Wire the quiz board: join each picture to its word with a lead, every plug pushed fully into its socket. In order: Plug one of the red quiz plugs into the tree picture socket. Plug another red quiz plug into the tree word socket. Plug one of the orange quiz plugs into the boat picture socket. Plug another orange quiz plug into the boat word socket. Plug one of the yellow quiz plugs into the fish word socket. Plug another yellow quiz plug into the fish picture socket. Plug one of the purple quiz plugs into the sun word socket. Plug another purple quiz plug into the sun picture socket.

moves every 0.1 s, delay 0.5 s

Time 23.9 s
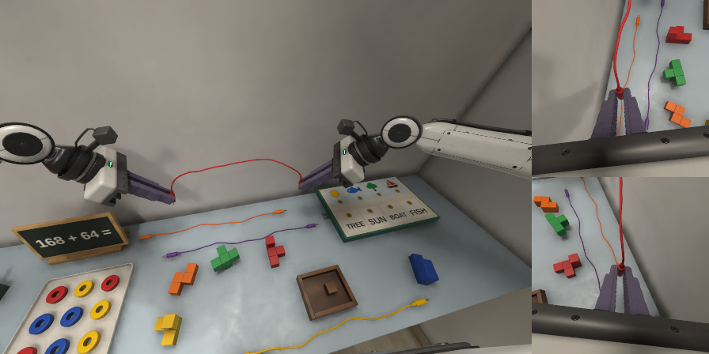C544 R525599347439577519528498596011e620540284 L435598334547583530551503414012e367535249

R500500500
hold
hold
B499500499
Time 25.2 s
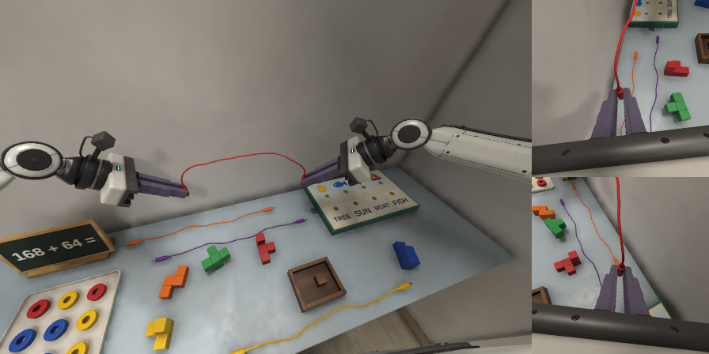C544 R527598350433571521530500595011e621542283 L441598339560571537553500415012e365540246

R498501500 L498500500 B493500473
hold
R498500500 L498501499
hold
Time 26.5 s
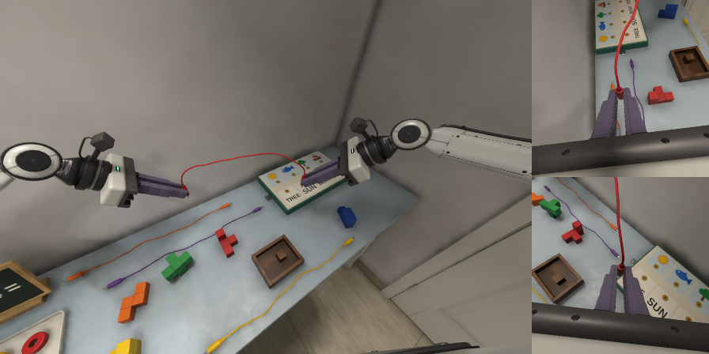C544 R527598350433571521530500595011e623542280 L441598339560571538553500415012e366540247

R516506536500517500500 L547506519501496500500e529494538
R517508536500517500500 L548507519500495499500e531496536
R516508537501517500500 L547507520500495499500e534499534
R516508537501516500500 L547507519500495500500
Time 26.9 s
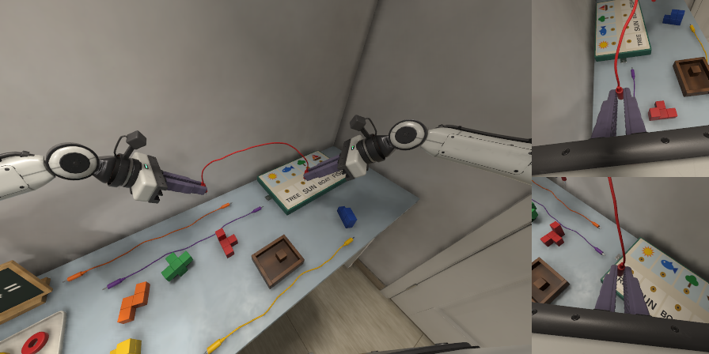C544 R532600360437571532545500589011e622543281 L455600345558571540557500418012e371540259

R515510536500516500500 L547508519500495500500
R515512535500517500500 L547509520501495499500
R514515534500517500500 L545512519501495500500e544510524
R512520532500516500500e481504517 L543517519500495500500e546513520
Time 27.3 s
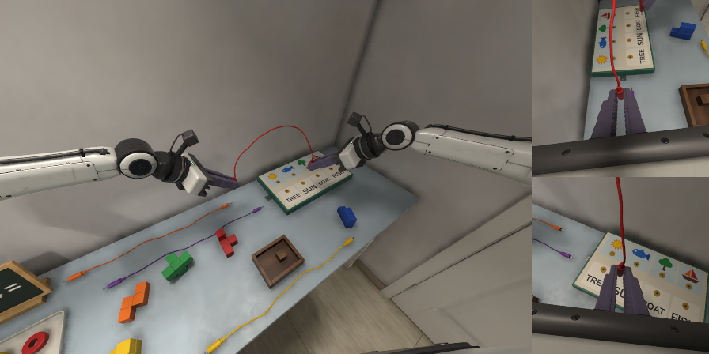C544 R539604376447571546566501575011e619543285 L476603353555571544563500422012e384537276

R509526528500516500500 L539523519500495500500e544519515
R503530521501514500500 L528533516500496499500e536525509
R498534514500511500500 L518539513500496499500e530527505
R495528515500506500500 L513533513
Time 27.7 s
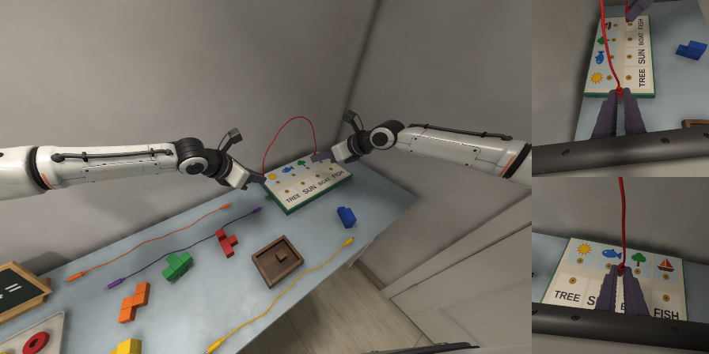C544 R546608393460571558583501556011e613544292 L498607362552570548568500426012e402540289

R495517516 L511521514
R497508509 L506511509
R499502503
hold
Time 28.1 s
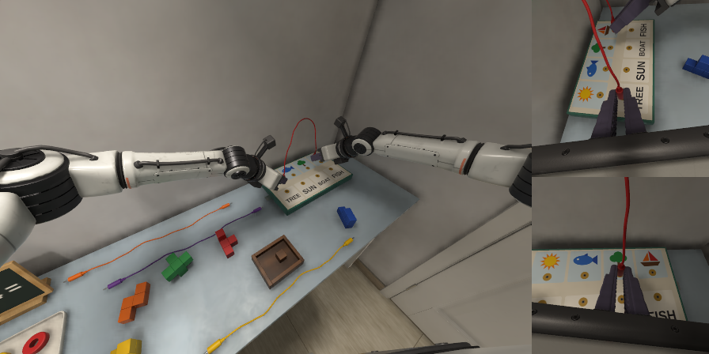C544 R549619405474571566593502535011e604548299 L515617370549571551572500431012e421547296

hold
hold
hold
R499500500
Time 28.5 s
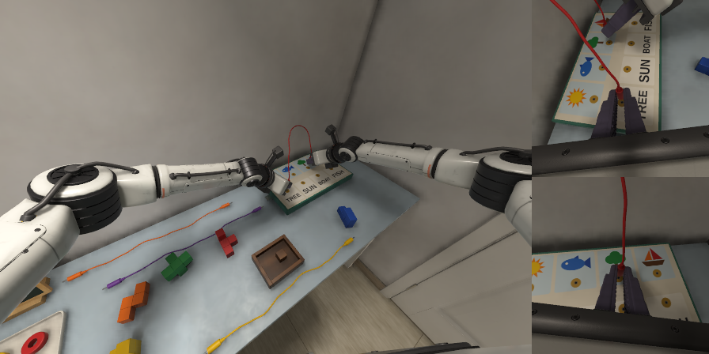C544 R548627410477571567595502530011e596552303 L520627374548570552574500432012e431554297

hold
hold
hold
hold
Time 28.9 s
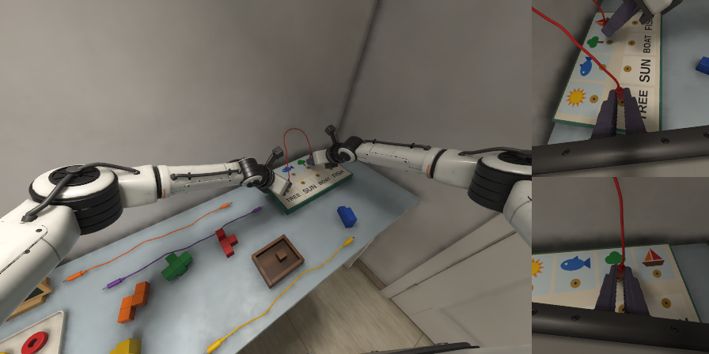C544 R548627411477571567595502530011e596552303 L520627375548570552574500433012e430554297

hold
hold
R500503500500500499500 L500504500
R500507499 L499509499
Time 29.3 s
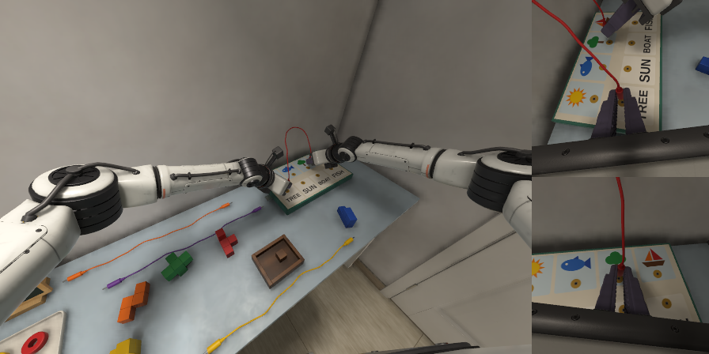C544 R547627411477571567595502530011e596552304 L520627375548570552574500433012e430554297

R500507499 L500509499
R500505500501500500500 L500506500500500499500
R500505501 L500505500
R500507500500500500500 L499507500
R501512499499500500500 L499511499499500501500
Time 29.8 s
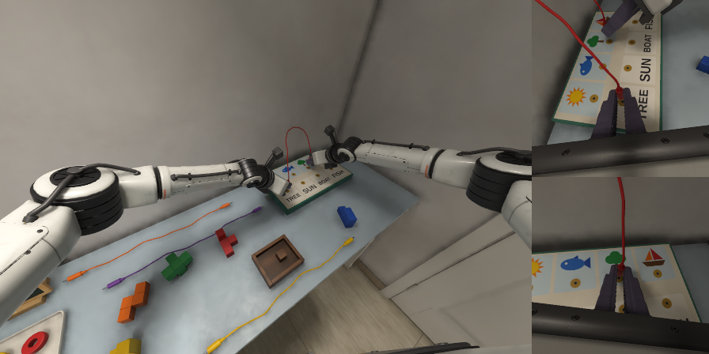C544 R547628411478571567595501531011e595553304 L519628375548570552574500433012e431554297

R502518497498500499500 L499516498498500502500
R502521496497500498500 L498520498497500503500
R502524495495500498500 L497522497
R503522495495500498500 L497520497
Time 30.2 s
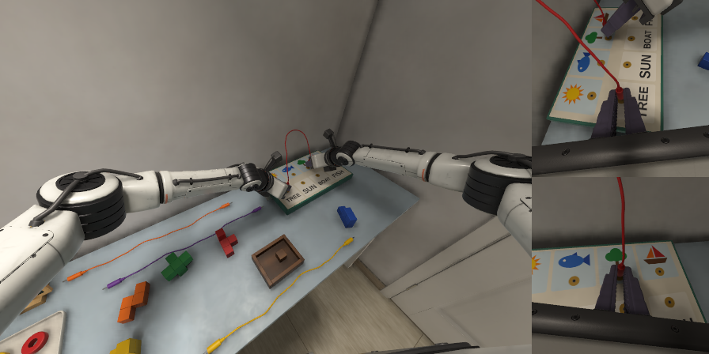C544 R547631411478570568595500531011e595554304 L519631375549570552574499432012e431557297

L497518497
hold
hold
R502512497497500499500 L498510499497500502500
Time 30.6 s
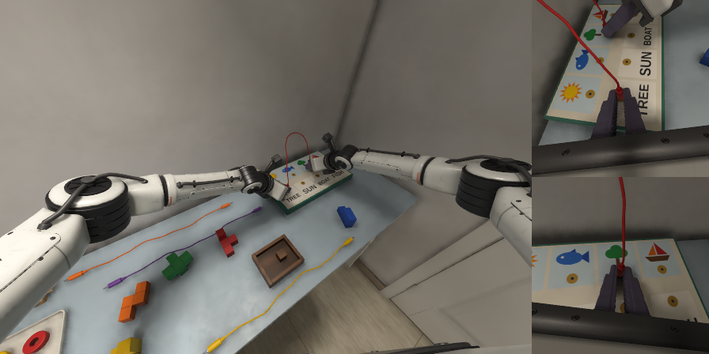C544 R548634412478570568595500531012e594557305 L520634375549570552574500432012e432559297

R501504499498500500513 L499504500498500501512
R500502500 L500502500
R500502500499501499500 L500502500499499501500
hold
L500501500500500500500e502496501
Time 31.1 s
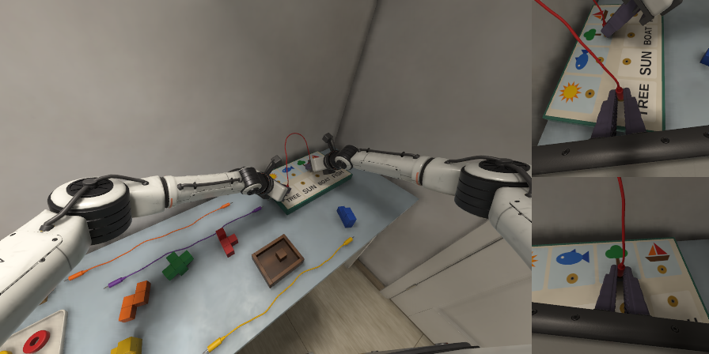C543 R548634412478570568595500531011e593557305 L520634376549569553574500432012e433559297

L500500500
R500497498 L499497499
R503483490e514487496 L494487494
R506468482499499500500 L488474489
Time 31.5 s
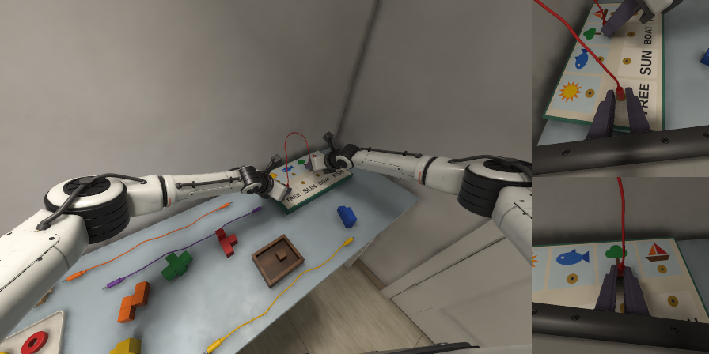C544 R547633411478570568595501531011e594556304 L519634375548570552574499433024e432559296

R506465480497495496500 L483467484
R504471481494491492500 L478466483499501501500
R502476481493488489500 L472470484498503504500
R500478480492487489510 L468474484497505506510e474467495
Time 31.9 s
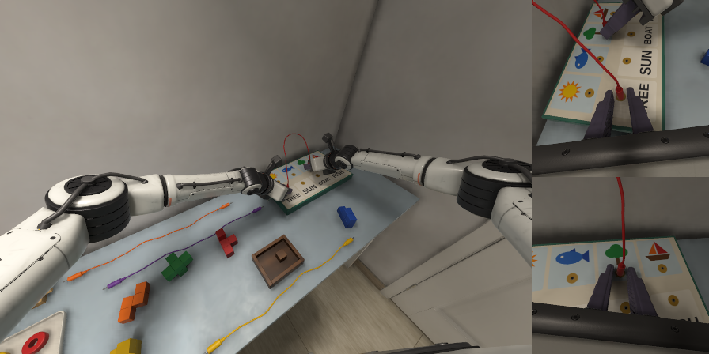C544 R547634410478570568595500530024e594557303 L519634374549570552574499433024e432558296

R498480479491487489500 L465480484496506508500
R497483478492488488500 L461484484495506509500
R495487477492488488500e496482502 L459488483495506509500
R495490475492487488500e495484503 L458491483496506509500
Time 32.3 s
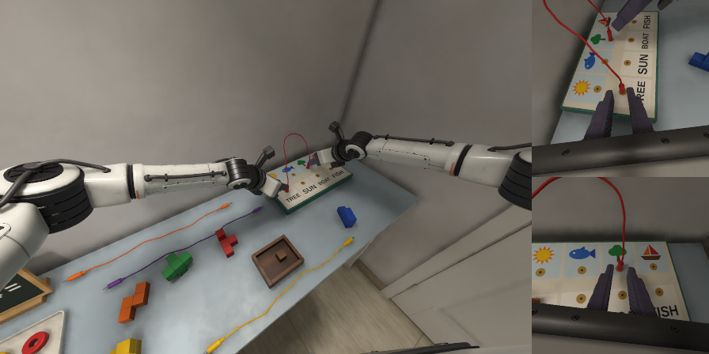C544 R550620402478575563593496537024e603547300 L512621368548571552574500432024e419550296

R496491474492487489500e495487503 L457494483496506509500
R497494474491488488500e493488503 L457495483495506509500
R496493474492488488500 L458493483496506509500
R495493474492488488500 L458494483496506509500
